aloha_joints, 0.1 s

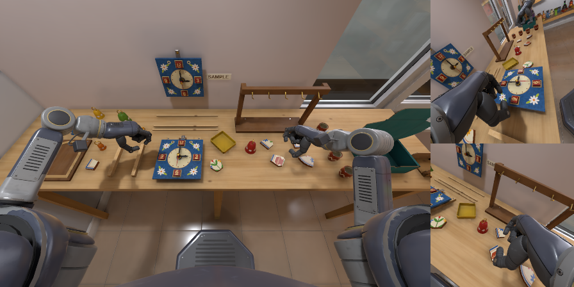R joints 86 36 -67 111 62 -82 0, 435 -270 991, 0 34 -94, 98 16 6, 19, tips 17 23 107, 17 71 108, 6 44 74, -10 40 66, -22 39 59. L joints 79 60 -78 91 103 -78 -49, 437 269 992, -6 -26 -96, -54 82 -19, 9, tips 18 -30 106, 18 -64 108, 6 -43 74, -10 -40 66, -21 -39 60. Torso joints 637. Base. Head 0 55. Camera 105 0 1487, 57 0 -82, 0 -100 0
[1.383, 1.039, -1.353, 1.580, 1.793, -1.366, -0.860, 0.09, 0.018, -0.030, 0.106, 0.018, -0.064, 0.108, 0.006, -0.043, 0.074, -0.010, -0.040, 0.066, -0.021, -0.039, 0.060, 1.499, 0.622, -1.169, 1.942, 1.076, -1.432, 0.001, 0.20, 0.017, 0.023, 0.107, 0.017, 0.071, 0.108, 0.006, 0.044, 0.074, -0.010, 0.040, 0.066, -0.022, 0.039, 0.059, 0.637, 0.000, 0.000, 0.000, -0.002, 0.959]

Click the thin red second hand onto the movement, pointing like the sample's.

done
